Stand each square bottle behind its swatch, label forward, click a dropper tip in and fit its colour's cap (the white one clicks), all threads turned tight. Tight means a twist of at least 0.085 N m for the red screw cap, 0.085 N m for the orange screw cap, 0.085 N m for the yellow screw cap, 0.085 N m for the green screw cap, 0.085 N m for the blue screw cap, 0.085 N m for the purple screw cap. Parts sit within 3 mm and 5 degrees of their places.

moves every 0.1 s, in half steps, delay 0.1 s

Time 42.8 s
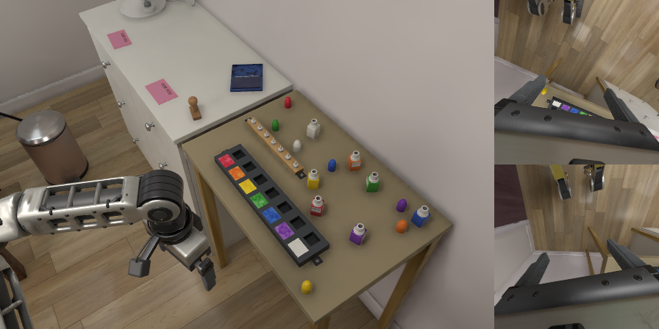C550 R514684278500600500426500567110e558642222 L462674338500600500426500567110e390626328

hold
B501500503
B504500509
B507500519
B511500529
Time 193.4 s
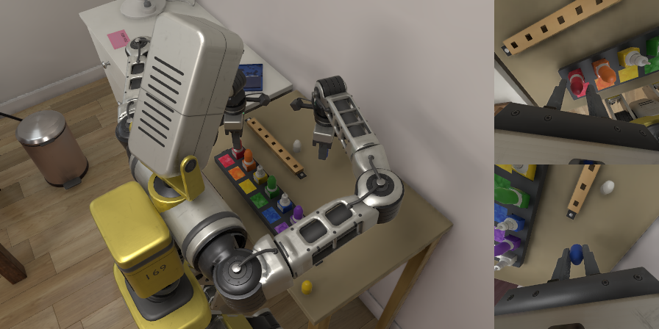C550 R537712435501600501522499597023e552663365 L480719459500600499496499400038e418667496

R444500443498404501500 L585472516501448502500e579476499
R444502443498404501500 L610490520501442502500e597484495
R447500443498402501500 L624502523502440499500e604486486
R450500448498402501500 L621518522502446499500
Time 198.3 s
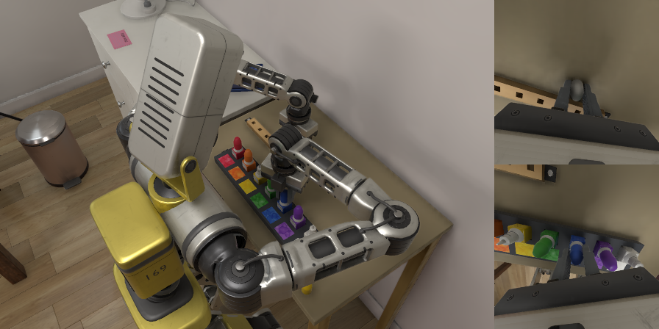C550 R511724409500600501579501438023e558673354 L523739466500600500566500425023e456673490

R500506500498618501500
R500506500500618500500
R500506500500616500500
R500506500498614501500
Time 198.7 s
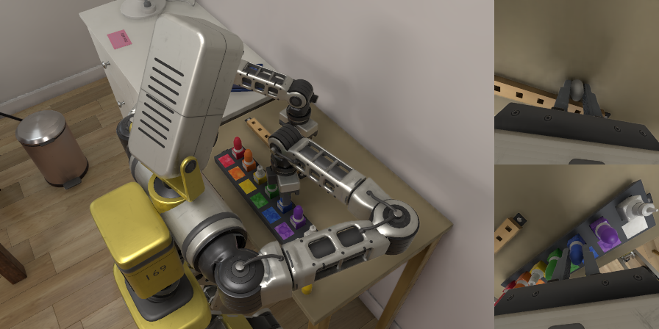C550 R511724409500600500505500400023e558673354 L523739466500600500566500425023e456673490

R500506500500600500500
R500504500500580500500e502492496
R500504500500546500500
R500504500500518500500
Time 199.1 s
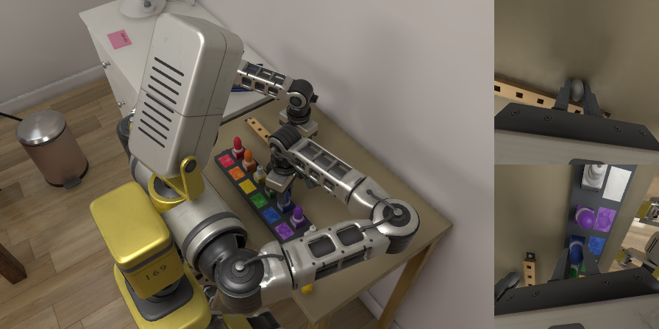C550 R511724409500600500442500418023e557672355 L523739466500600500566500425023e456673490

hold
hold
R500500500
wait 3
R500500500500500500513
hold
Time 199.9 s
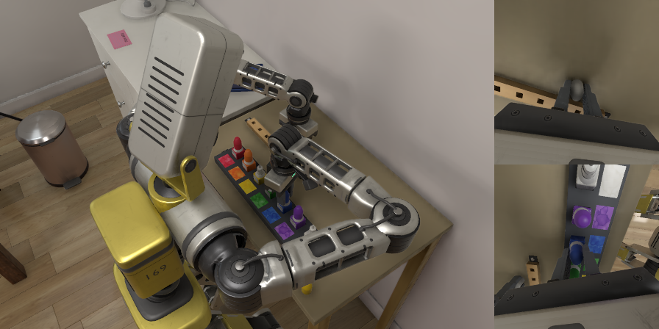C550 R511724409500600500440500420023e557672354 L523739466500600500566500425023e456672490

hold
hold
R501500502500498500500
R500500500500474500500
R500500500500444500500
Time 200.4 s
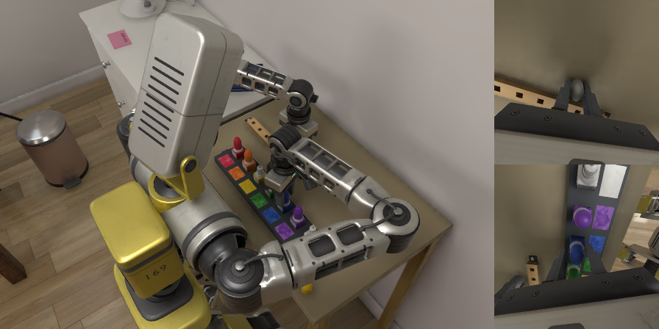C550 R511724409500600500442500419036e557672354 L523739466500600500566500425023e456672490

R500500500500416500500
R500500500500398500500
R500500500500388500500
R500500500498386501500
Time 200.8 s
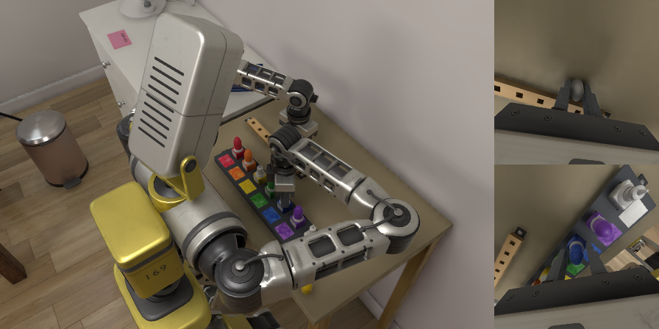C550 R511724409500600500503500400036e557672354 L523739466500600500566500425023e456672490

R500502500498384501500
R498502501500384500500
R500500500500386500500
R500500500500386500500
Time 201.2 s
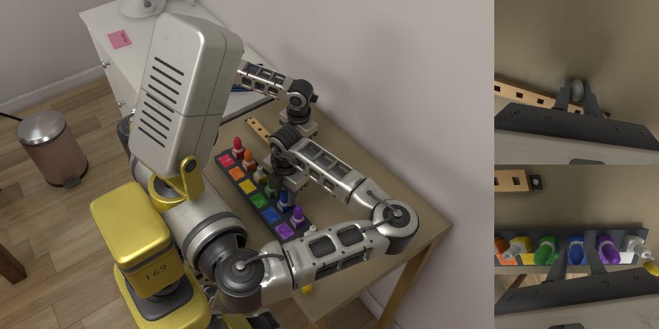C550 R511724409500600500578500437036e557673355 L523739466500600500566500425023e456672490

R500500500500384500500
R500500500500384500500
R501500502500384500500
R501500502500386500500
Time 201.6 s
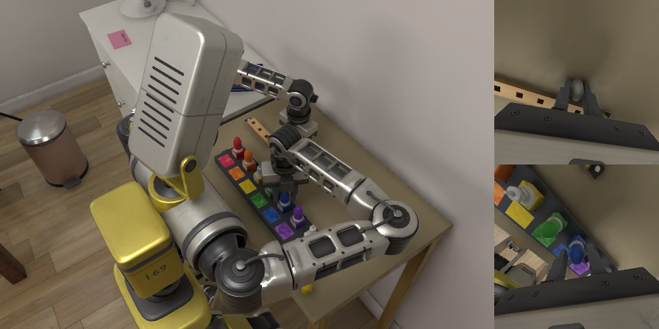C550 R511724409500600500598500517036e557674355 L523739466500600500566500425023e456672490

R500500500500386500500
R500500500500386500500
R500500500501398502500
R500500500501416502464
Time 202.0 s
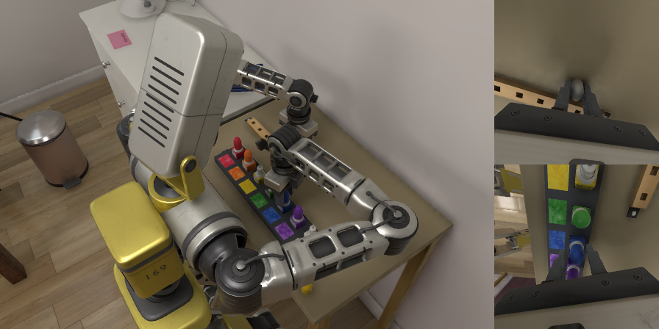C550 R511724409500600500553500585036e557674355 L523739466500600500566500425023e456672490

R500500500500448500500
hold
R501500502500496500500
R501500502500502500500
